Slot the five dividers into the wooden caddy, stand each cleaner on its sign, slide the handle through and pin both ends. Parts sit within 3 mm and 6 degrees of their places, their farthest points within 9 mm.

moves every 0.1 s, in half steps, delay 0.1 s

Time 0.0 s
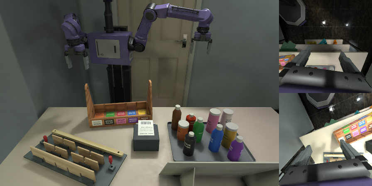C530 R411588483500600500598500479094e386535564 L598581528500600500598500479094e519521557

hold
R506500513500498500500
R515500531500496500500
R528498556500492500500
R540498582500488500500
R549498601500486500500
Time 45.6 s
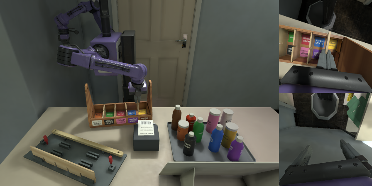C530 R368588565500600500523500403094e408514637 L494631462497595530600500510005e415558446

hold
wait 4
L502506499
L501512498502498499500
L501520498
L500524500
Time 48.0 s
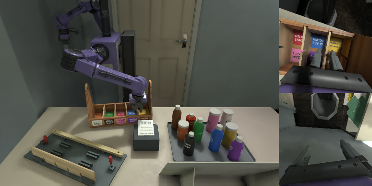C530 R368588565500600500523500403094e408514637 L495649461497595530599500511029e419563444

L501494502
L501472502
L495448495
L474436472500492500500
L448436442498482501500
L425450417498472501500
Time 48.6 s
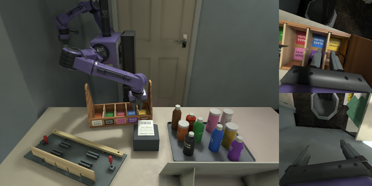C530 R368588565500600500523500403094e408514637 L493641459497595530599500513029e415559446

L412462402496466499500
L406472393496464499500e455458533
L403478390496462499500e461464532
L402482388494462500500e466470528
L400486389494462500500
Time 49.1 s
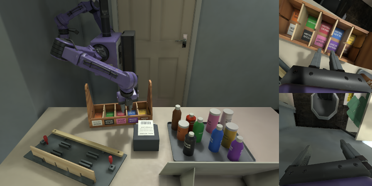C530 R368588566500600500523500403094e408514637 L476634440491596526594499535029e406550452

L400486389494462500500
L400486389493462498500
L402486388495464497500
L402486388495464497500
L402486388495462497500e495498504
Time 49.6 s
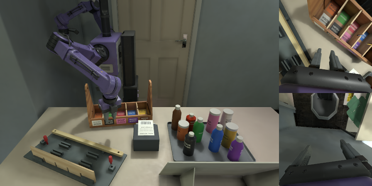C530 R368588566500600500523500403094e408514637 L456631418487597519582499557029e403546456

L400486389495462497500e496504499
L402486388495462497500e500510494
L402488388495462497500e506514490
L402488388495462497500e510520485
L402488388495462497500e513528480
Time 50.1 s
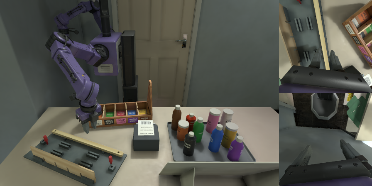C530 R368588566500600500523500403094e408514637 L437629395486598514565499576029e403548455

L404488388495462497500
L407492391495464497500
L419508404495468497500
L435524425495474497500
L459534451496482499500
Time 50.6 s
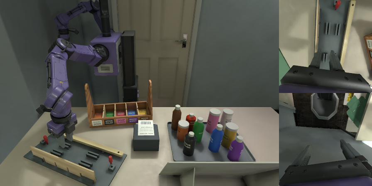C530 R368588565500600500523500403094e408514637 L420627376486599509546499589029e407554450

L480536474
L493526490
hold
hold
hold
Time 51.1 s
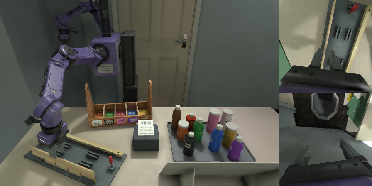C530 R368588565500600500523500403094e408514637 L415633370486599506539500592029e409560447

hold
L502516499
L500530500
L501546502
L500554500
L502556501
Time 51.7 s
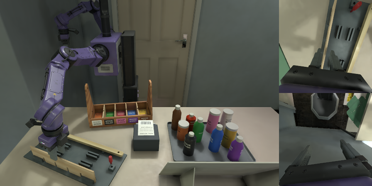C530 R368588566500600500523500403094e408514637 L415638370486599506539500592029e410563446

L500550500
L501534502
L501518502
L500506500
hold
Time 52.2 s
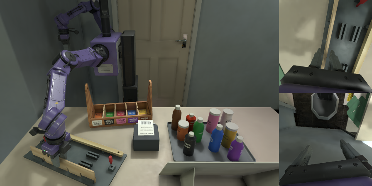C530 R368588565500600500523500403094e408514637 L415646370486599506539500592029e410566445

hold
hold
L500500500502502499471
hold
hold
L501504502500500500500
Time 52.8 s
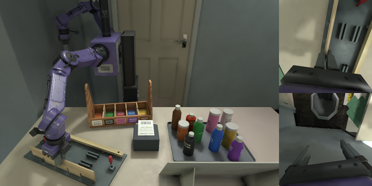C530 R368588566500600500523500403094e408514637 L415645370486599506540500592005e411566445

L500488500
L500464500
L511434503500500500500
L534410509e492458515
L566406519500498500500
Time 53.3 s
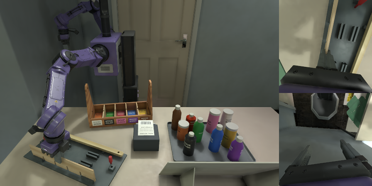C530 R368588565500600500523500403094e408514637 L416640370486599506540500592005e410562447

L594420526
L619442531500496500500
L632462534
L639476538
L640484540499496498500e531496493
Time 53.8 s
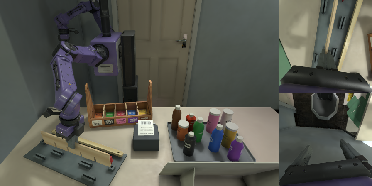C530 R368588565500600500523500403094e408514637 L436626375486599506538500592005e413555448

L638488549e529502492
L631490561501496498500e524498495
L621488576502496499500e515492500
L609488594e504486505
L591488611500496500500e489480511
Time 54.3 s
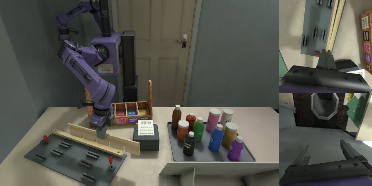C530 R368588565500600500523500403094e408514637 L460624384486599506536500593005e418554447

L572488623499496498500e476476517
L552488635501496498500e467472522
L535490642502496499500e461472525
L520490646502496499500e456474527
L508490647e452476530
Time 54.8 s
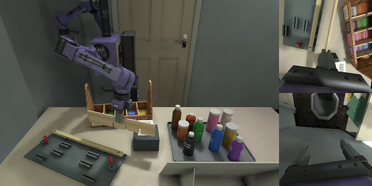C530 R368588565500600500523500403094e408514637 L475622411486599504533500594005e412548451

L495490647502496499500e449478533
L485492647e450480535
L479492647e448484535
L474494646502498499500e449490533
L473504632e456496529
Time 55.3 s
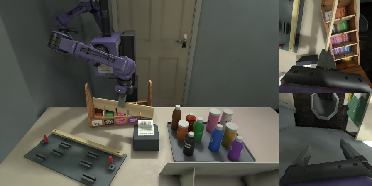C530 R368588565500600500523500403094e408514637 L474620440486599504531501595005e401544458

L475520613502496501500e467502517
L481534582
L489538549
L496532522502500499500
L498520507
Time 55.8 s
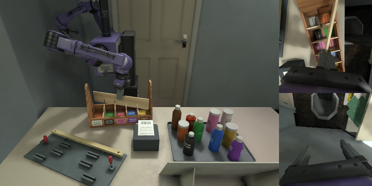C530 R368588566500600500523500403094e408514637 L470625458486599504530500596005e398545460

hold
hold
hold
hold
L500504500500490500500
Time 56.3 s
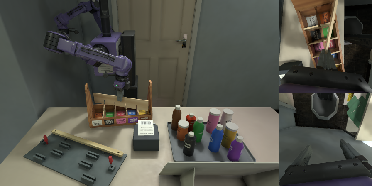C530 R368588566500600500523500403094e408514637 L469627459486599505530500595005e398545460

L500508500500478500500
L500510500500466500500
L500510500498460501500
L500510500498458501500
L500510500500460500500
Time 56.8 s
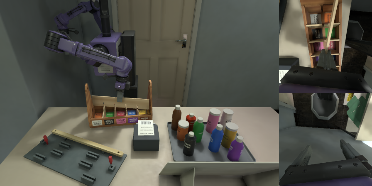C530 R368588565500600500523500403094e408514637 L469629459485599501509500600005e399545459

L500508500500464500500
L502506499500470500500e503504495
L500504500500480500500
hold
hold
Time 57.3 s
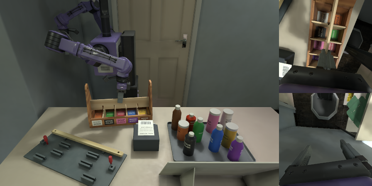C530 R368588565500600500523500403094e408514637 L470630458485599499491500600005e400545459

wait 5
L502502501
L502506501
L502512501
L500520500
L500532500
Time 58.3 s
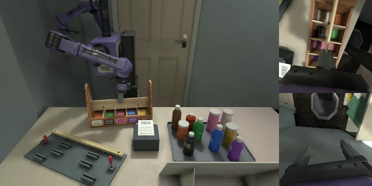C530 R368588566500600500523500403094e408514637 L470631459485599499490500599005e400545458

L500542500
L500552500
L501558502
L500558500500498500500
L498554501
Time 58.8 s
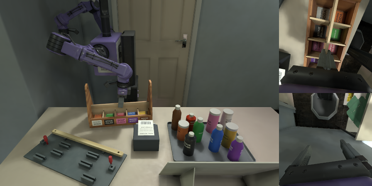C530 R368588566500600500523500403094e408514637 L470640459485599499490500600005e404548455

L500540500
hold
hold
hold
hold
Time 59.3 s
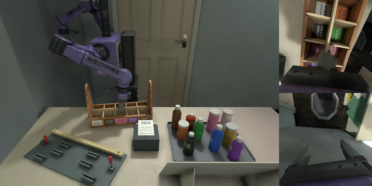C530 R368588566500600500523500403094e408514637 L470645459486599498489501599005e406549453

hold
L501500498500500500500
hold
hold
hold
L500500500
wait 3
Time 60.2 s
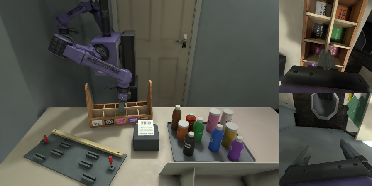C530 R368588566500600500523500403094e408514637 L470645458486599498490500599005e406549453

L500500500500500500520
hold
hold
hold
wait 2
R499500519500504500500e496504522 L501470502
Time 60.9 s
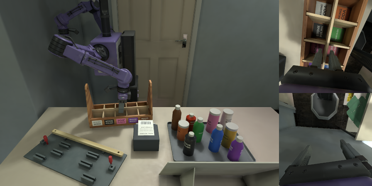C530 R368588566500600500523500403094e408514637 L470645458486599498490500599025e406549453

R501500539500506500500e490508546 L499440502501500502500
R500500566500512500500e486514577 L499410502
R499500585500514500500e494516589 L500394500500500500500
R498500596500516500500e502516595 L503384487
R497500594500516500500e504522595 L508382469501502496500
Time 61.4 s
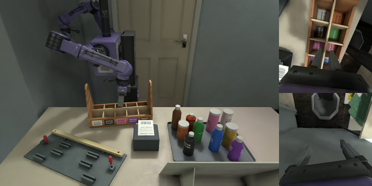C530 R367588578500600500516500401094e407517650 L470629458486599498490501599025e400544459

R498500584500514500500e506520581 L512392440502506493500
R500500566500512500500e511518563 L519406418501508489500
R500500544 L521420398501510487500
L523430390501510487500
L523436390501510487500e514498492
